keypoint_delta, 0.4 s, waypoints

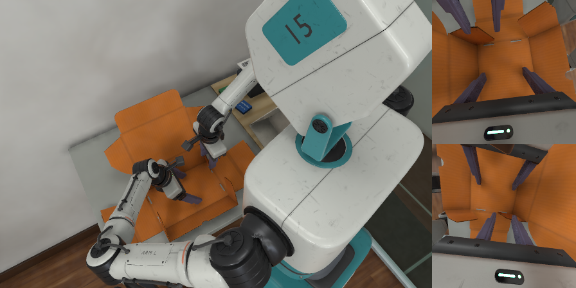R -67 1010 630, -8 99 11, -51 -14 85, 44. L -136 1089 561, 39 89 23, 51 0 -86, 105. Base. Camera 1847, -3 82 56, 100 4 0

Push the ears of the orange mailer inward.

R505511488508500491504503499 L499512499501500495498500503 B500500500
